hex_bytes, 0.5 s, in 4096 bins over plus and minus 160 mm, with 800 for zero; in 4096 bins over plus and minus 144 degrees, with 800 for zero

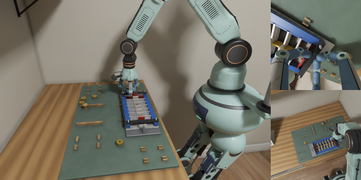R -24 449 812, 0 100 0, -16 0 99, 11, tips 0 -20 132, 6 7 131, -8 7 130. Base. Camera 1353, 1 47 88, 100 -2 0

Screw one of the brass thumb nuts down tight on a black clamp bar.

800800800800800800C308007CD8098BB85180976484281A800800800
